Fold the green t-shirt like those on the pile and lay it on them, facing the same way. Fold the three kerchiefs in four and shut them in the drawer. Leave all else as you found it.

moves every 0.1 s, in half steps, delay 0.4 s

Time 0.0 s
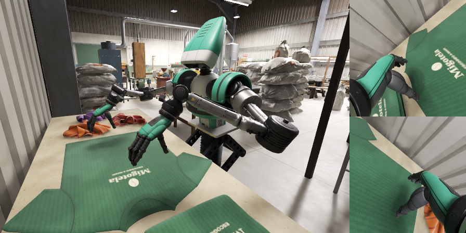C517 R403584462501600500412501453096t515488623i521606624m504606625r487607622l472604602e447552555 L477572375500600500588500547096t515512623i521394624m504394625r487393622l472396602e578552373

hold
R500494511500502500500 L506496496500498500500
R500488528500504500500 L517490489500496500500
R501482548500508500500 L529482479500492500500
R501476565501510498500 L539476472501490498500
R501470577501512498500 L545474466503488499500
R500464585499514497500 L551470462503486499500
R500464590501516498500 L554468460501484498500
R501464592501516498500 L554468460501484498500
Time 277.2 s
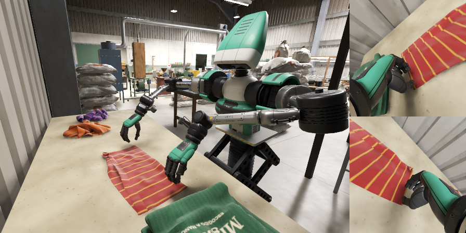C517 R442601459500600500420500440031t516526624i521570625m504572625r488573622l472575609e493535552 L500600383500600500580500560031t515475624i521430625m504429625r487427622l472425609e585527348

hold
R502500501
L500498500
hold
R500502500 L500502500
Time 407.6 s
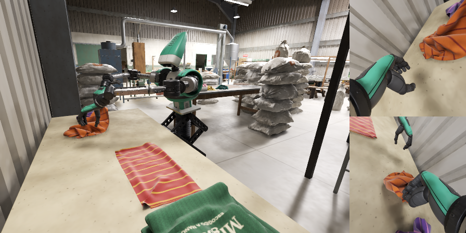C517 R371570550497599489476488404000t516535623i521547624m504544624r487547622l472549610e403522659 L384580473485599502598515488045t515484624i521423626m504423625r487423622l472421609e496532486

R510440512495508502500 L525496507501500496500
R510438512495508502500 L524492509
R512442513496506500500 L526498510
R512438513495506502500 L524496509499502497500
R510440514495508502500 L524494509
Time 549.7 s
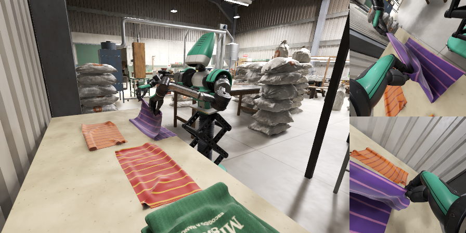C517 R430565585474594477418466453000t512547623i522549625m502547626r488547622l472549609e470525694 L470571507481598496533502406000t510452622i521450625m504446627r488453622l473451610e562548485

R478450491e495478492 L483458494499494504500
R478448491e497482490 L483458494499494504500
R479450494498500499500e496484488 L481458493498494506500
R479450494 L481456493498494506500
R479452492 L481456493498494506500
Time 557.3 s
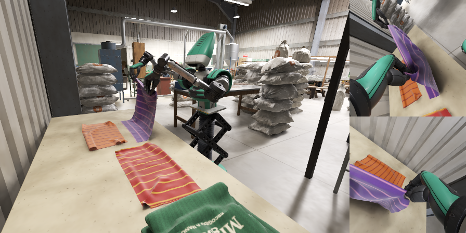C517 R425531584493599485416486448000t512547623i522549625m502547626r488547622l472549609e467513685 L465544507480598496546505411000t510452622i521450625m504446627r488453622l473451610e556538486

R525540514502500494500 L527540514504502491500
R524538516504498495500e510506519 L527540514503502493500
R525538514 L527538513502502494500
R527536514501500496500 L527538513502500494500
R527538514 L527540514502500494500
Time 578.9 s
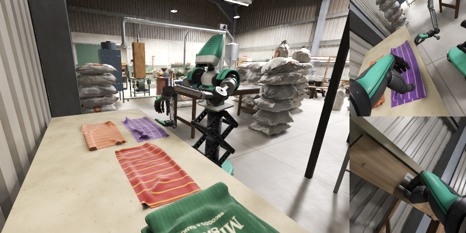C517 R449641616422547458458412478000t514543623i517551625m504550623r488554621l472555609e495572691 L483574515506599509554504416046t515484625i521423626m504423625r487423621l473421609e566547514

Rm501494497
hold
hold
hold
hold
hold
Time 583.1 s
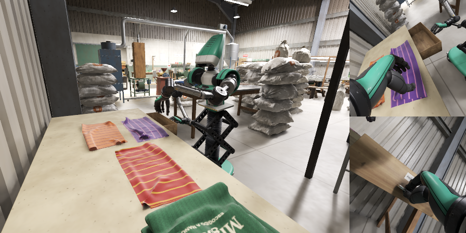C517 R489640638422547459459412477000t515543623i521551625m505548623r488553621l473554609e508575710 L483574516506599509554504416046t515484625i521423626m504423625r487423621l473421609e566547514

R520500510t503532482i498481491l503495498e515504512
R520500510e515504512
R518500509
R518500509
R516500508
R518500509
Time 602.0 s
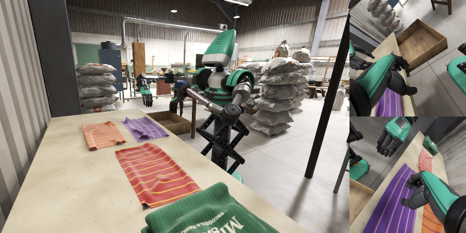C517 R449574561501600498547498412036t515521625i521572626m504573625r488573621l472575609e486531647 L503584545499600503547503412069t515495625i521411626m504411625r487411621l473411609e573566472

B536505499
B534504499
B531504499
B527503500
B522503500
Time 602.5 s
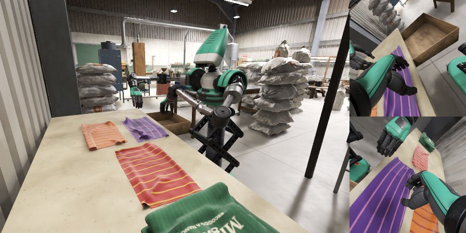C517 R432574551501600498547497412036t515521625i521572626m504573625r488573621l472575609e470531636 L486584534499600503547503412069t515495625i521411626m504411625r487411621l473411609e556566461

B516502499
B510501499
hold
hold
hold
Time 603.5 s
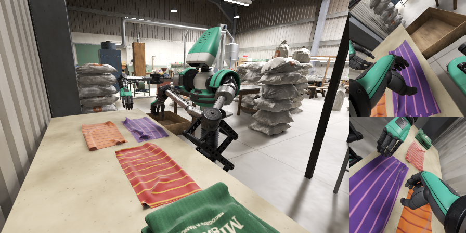C517 R420574543501600498547497412036t515521625i521572626m504573625r488573621l472575609e458531628 L474584526499600502547503412069t515495625i521411626m504411625r487411621l473411609e544566453

R511524483t500485500i500514500m500514500r500514500l500512500 L477510543
R512530481 L476516546
R513534482 L475520548
R513538482l500502499 L477522545
R511540483 L481524540
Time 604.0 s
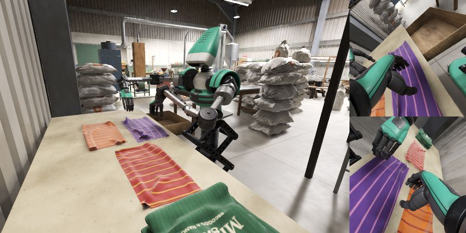C517 R422577541501600498547498412056t515512625i521582626m504582625r488583622l472585610e458532627 L471585532499600502547503412069t515496625i521411626m504411625r487411621l473411609e540567456

R510542485 L483526534
R509542486 L484528530
R508546490 L488530525
R505546491 L490532522
R505546493 L492534516
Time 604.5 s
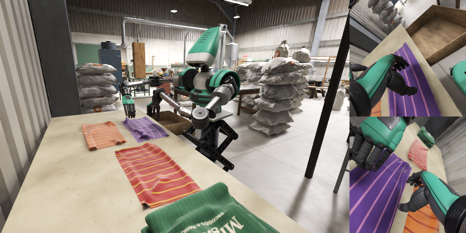C517 R425587536501600498547498412070t515504625i521589626m504589625r488589622l473588609e457535625 L465591544499600502547502412069t515496625i521411626m504411625r487411621l473411609e533569464

R505544493 L493532512
R504536495 L497530507
R503526497 L498522506
R503514499 L499510502
R500504500
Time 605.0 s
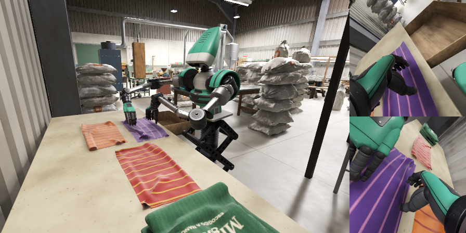C517 R427600533501600498547497412070t515504625i521589626m504589625r488589622l473588610e457540623 L462600550499600502547503412069t515496625i521411626m504411625r487411621l473411609e530571470

L502500501
hold
hold
hold
R500504500 L500504500
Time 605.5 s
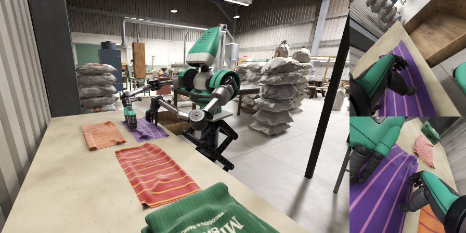C517 R427605533501600498547497412070t515504625i521589626m504589625r488589622l473588610e457543622 L461604551499600503547503412069t515496625i521411626m504411625r487411621l473411609e531573471

R500510500 L500510500
R502514501 L500514500
R502514501 L500512500
R500512500 L500512500
R500510500 L500512500
R500506500
Rt500502500i500499500m500499500r500496500l499500500
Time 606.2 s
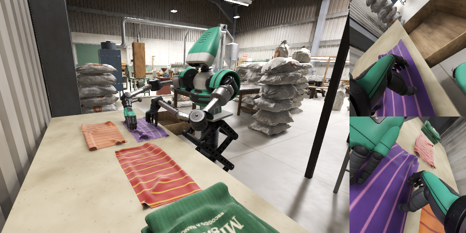C517 R427607533501600498547497412070t515504625i521589626m504589625r488589622l473588610e458544622 L461607551499600503547503412069t515496625i521411626m504411625r487411621l473411609e531574471

Rt500507500i499497500m500498500r500494500l499498500
Rt500511500i499495500m500497500l499498500
Ri500495500m500497500r500497500l499500499 Lt500500499
Rt500506500m500497500r500497500l499500498
Ri500497500m500496500r500495500l499499498
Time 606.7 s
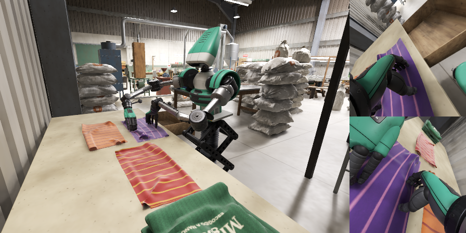C517 R427609533501600498547498412070t515504625i521588626m504589625r488587622l473586610e458544621 L461608551499600502547503412069t515496625i521411626m504411625r487411621l473411609e532575472

R500504500t500501500m500496500r500495500l499497498 L500502500
R500508500r500496500l500498499 L500504500
R500512500i500499500m500498500r500497500l500498500 L500506500
R500512500l500498500 Lt500499501
R500512500t500501500r500498500
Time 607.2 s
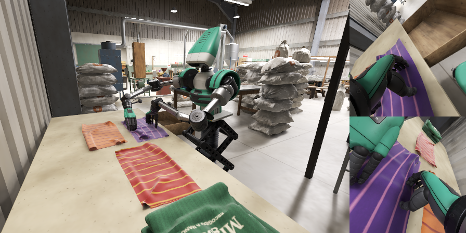C517 R427609533501600498547498412057t515511625i521582626m504584625r488580622l473581609e458544621 L461608551499600502547503412070t515496624i521411626m504411625r487411621l473411609e532575472

hold
Rm500499500
Rt500507500i500497500m500498500 Lt501495500i500503500m500504500r500504500l499502500
R499510502t501520498i500490499m500494499 Li500504500m500505500r500505500l499503500
R499508502t503534493i500483497m500490498r500499500l500499500 Li500504500m500505500r500505500l499502500
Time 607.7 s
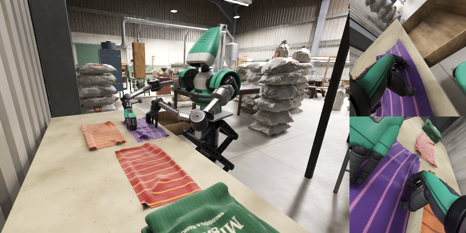C517 R427609533501600498546498411056t515510624i521581626m504581625r488576622l473578609e458544621 L461608551499600502547502412070t514496624i521411626m504411625r487411621l473411609e532575472

Rt504541487i500479495m500487497r500497500l500496500 Lt501494500i500504500m500505500r500505500l499498499
Rt503532488i500481495m500486497r500492500l500492500 Li500504500m500505500r500505500
Rt502517493i499486497m500488499r500490500l500490500 Lt500494500i500504500m500505500r500505500
Rt501510497i499487497m500491499r500491500l500491500 Lt500494500i500505500m500505500r500505500l499492498
Rt501511495i499485495m500492499r500492500l500493500 Lt500493500i500505500m500505500r500505500
Rt501514494i500483495m500492499r500493500l500494500 Li500505500m500505500r500505500
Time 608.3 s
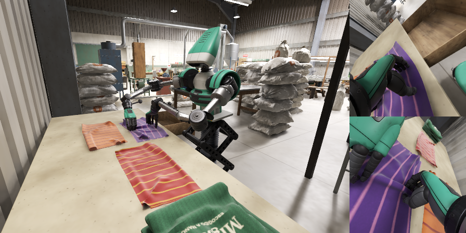C517 R427610533501600498547498412006t518545617i521562622m504569623r488574622l473575609e458545621 L461608551499600502547502412062t515495624i521416626m504417625r487417621l473418611e532574472

Ri500483494l500495500 Lt501493501i500505500m500505500r500505500
Rt501515493i500482494m500493498r500496500l500496500 Lt501493501i500506500m500505500r500505500
R500506500t501517492i499480493m500492498r500497500l500496500 Li500506500m500505500r500505500
Rm500492497r500497500l500497500 L500508500i500506500m500505500r500505500
Rt501518491i498479492m501493498r500497500l500497500 Li500506500m500505500r500505500
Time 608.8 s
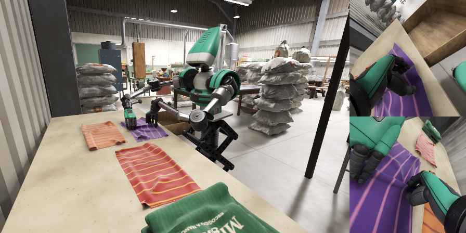C517 R427609533501600497547497412000t518548617i521561624m504559623r488560622l473563609e458545621 L461608551499600502547502412052t514491624i521423626m504425625r487425621l472410609e532575472

Rt501519490i498478491m501493497r500497500l500497500 Li500506500m500505500r500505500
Rr500497500l500497500 Li500506500m500505500r500505500
Rt502519489i500476490m500493497 Lt501494500i500506500m500505500r500505500
Li500507500m500505500r500505500
Rr500499500l500499500 Lt501493500i500507500m500505500r500505500
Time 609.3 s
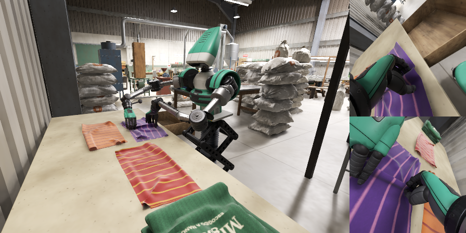C517 R427609533501600497547497412000t518549618i521561625m504554623r488556622l473558609e458545621 L461608551499600502547502412043t514490625i521431626m504432625r487432621l472410609e532574472

Rt500520489r500499500 Lt501492500i500507500m500505500r500505500
Ri496476490m500495498l500499500 Li500508499m500505500r500505500
Rr500499500 Lt501492500i500508499m500505500r500505500
Rt499520489r500499500l500499500 Lt501491500i500507499m500505500r500505500
Rt499521488i490479491m501494497r500498500l500498500 Lt501491500i500506499m500505500r500505500l501500500
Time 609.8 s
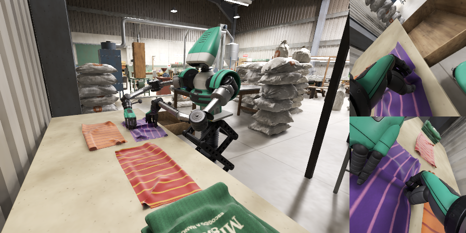C517 R427609533501600497546497412000t520549618i523561626m504551622r488553622l473554609e458545621 L461608551499600502547502412031t514487625i521441626m504441625r488441622l472410609e532574472

Ri489480492 Lt501490500m500506500r500505500
Rm501493497 Lt501496499i500503499m500506500r500505500
Ri492477491 Lt502484497i499505498m501503498r500504500
Ri498473489 Lt503470491i498513494m501506496l500501500
Rt503521488r500499500l500499500 Lt505459484i498519490m501508494
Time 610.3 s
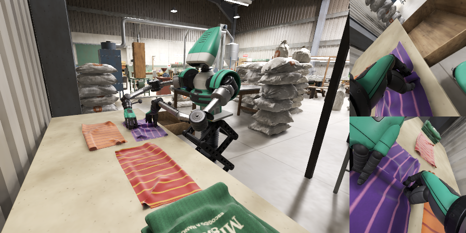C517 R427609533501600497546497412000t521550619i531557625m504552623r488551622l473553609e458545621 L461608551499600502547502412018t514482625i521450625m504448626r488448622l472410609e532574472

Rm501493497 Lt505463484i497518490m501509495l500502501
Ll500503501
Rt500522487m501494497r500499500l500499500 Lt505465484m502510496
Ri495473488 Lt505464483l500501500
Lt505463483
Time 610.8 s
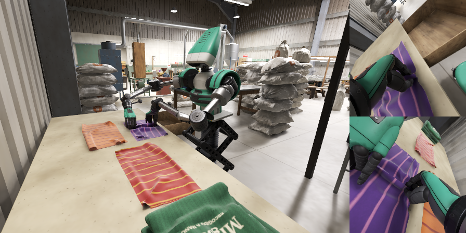C517 R427609532501600497546497412000t519551619i524561627m504550623r488550622l473551609e458545621 L461608551499600502547503412000t515469623i521455624m504454624r488453622l472411609e532575472

hold
Ll500501500
hold
hold
hold
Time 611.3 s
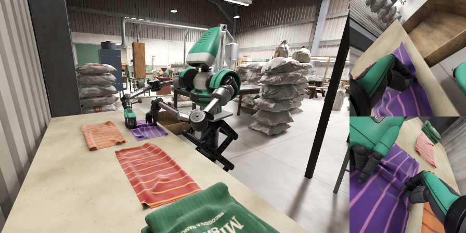C517 R427609533501600497547497412000t519551619i523561627m505549623r488548622l473550609e458545621 L461608551498600502547503412000t515468623i521454624m503455624r488453622l472413610e532575472

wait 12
R499504502 L498502499
R499496502 L498494499
R498486499 L500484500t505464482
R498474499 L502474501
R500466500 L502468501
R502464501 L502466501
R500464500 L500464500
R500464500 L500464500
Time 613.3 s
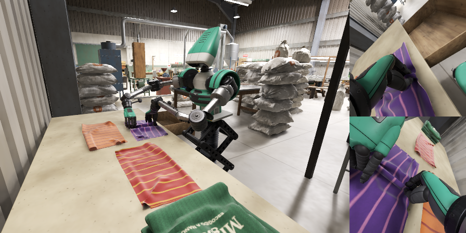C517 R427606533501600498547497412000t519551619i523561627m505549623r488548622l473550609e457543622 L461605551499600502547503412000t515467623i521453624m503455625r488453622l472415610e531574471

R501466498 L499466502
R501466498 L499466502
R500468500 L502468501
R501472503 L503472499
R500476500 L500478500
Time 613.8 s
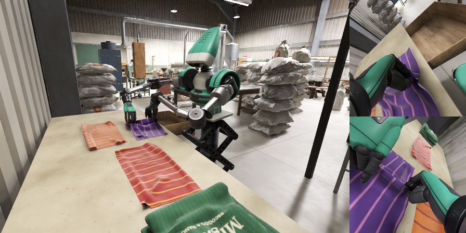C517 R427597533501600498547497412000t519551619i523561627m505549623r488548622l473550609e457540623 L461596551499600503547503412000t515467623i521453624m503455624r488453622l472415610e529570471

R500482500 L500484500
L500490500
R500498500
hold
hold
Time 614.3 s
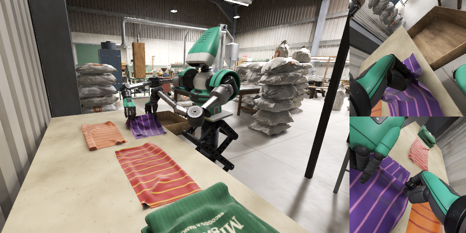C517 R427590533501600498547497412000t519551619i523561627m505549623r488548622l473550609e457537624 L461589551499600502547503412000t515467623i521453624m503456624r488453622l472415610e527568471

hold
R500490500 L502492501
R500480500 L502480501
R500468500 L500470500
R501462498 L500462500
R502456501e498478499 L500456500
R502454501e498476499 L502452501
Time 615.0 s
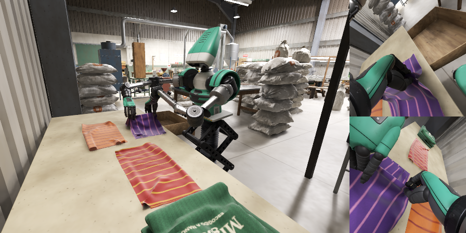C517 R427589533501600498547497412000t519551619i523561627m505549623r488548622l473550609e457537624 L461588551499600503547503412000t515466623i521453624m503456624r488453622l472415610e526567471

R500452500 L502450501e485472499
R501450498 L500452500e485470499
R500448500 L500450500
R500452500 L500450500
R500452500 L500450500
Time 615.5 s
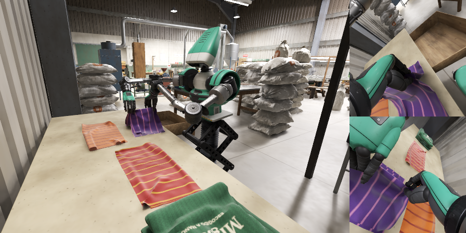C517 R427577533501600498547497412000t519551619i523561627m505549623r488548622l473550609e457531624 L461576551499600503547503412000t515466623i521453625m503456624r488453622l472415610e523561471

R502452501 L500450500
R500450500 L502452501
R500450500 L502452501
R501454498 L500454500
R503460499 L500460500
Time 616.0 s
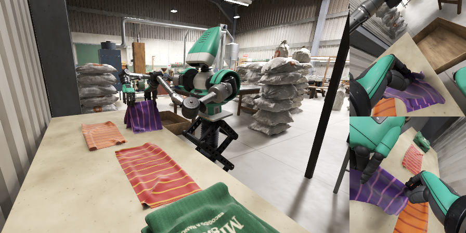C517 R427565533501600498547498412000t519551619i523561627m505549623r488548622l473550609e457527623 L461564551499600503547503412000t515466623i521453625m503456624r488453622l472415610e520556472

R500468500 L500468500
R500476500 L502476501
R500486500 L502486501
hold
hold
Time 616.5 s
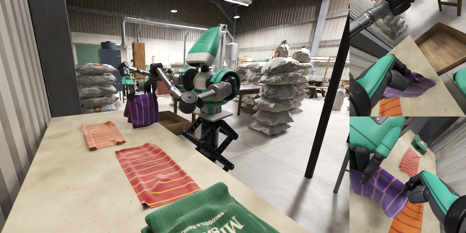C517 R427552533501600498547498412000t519551619i523561627m505549623r488548622l473550609e457522621 L461551551499600502547503412000t515466623i521453625m503456624r488453622l472415610e516548473

L500500500
hold
hold
hold
hold
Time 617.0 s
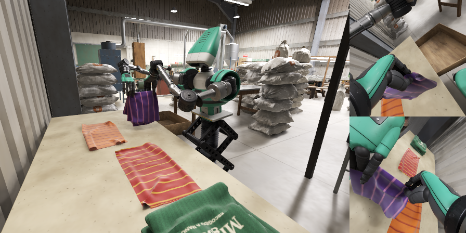C517 R427549533501600498547498412000t519551619i523561627m505549623r488548622l473550609e457522621 L461549551499600502547503412000t515466623i521453625m503456624r488453622l472415610e516547474

hold
hold
hold
hold
hold
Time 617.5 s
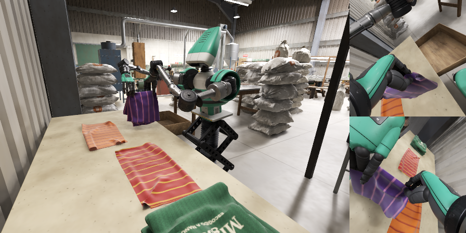C517 R427549533501600498547498412000t519551619i523561627m505549623r488548622l473550609e457522621 L461549551499600502547503412000t515466623i521453625m503456624r488453622l472415610e516547474

hold
hold
hold
hold
hold
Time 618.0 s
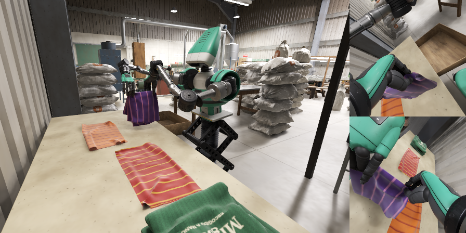C517 R427549533501600498547498412000t519551619i523561627m505549623r488548622l473550609e457522621 L461549551499600502547503412000t515466623i521453625m503456624r488453622l472415610e516547474

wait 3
B497500500
B488498500
B474496500
B461494500
B451492500
B444491500
B441491500
B443492499
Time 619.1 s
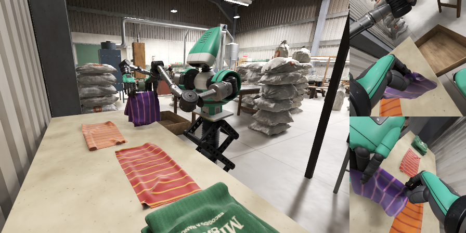C517 R432550536502600498547498412000t519551619i523561627m505549623r488548622l473550609e465522627 L466549555499600503547503412000t515466623i521453625m503456624r488453622l472415610e524547480

B448492500
B457493500
B468495500
B482498500
B494498500
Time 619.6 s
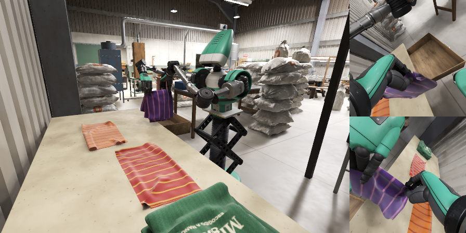C517 R456549554501600498547498412000t519551619i523561627m505549623r488548622l473550609e485522642 L490548572499600502546503411000t515466623i521453625m503456624r488453622l472415610e544547495

B499493500
B498486500
B497479500
B496473500
B495466501
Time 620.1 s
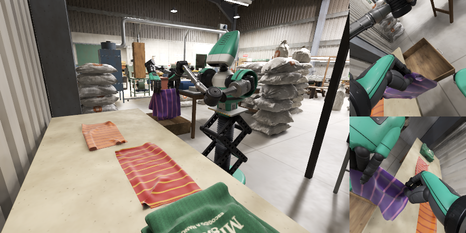C517 R468549563501600498547498412000t519551619i523561627m505549623r488548622l473550609e497522651 L502548581498600502546503411000t515466623i521453625m503456624r488453622l472415610e555547504

B495461501
B494456501
B493452500
B493449501
B492447501
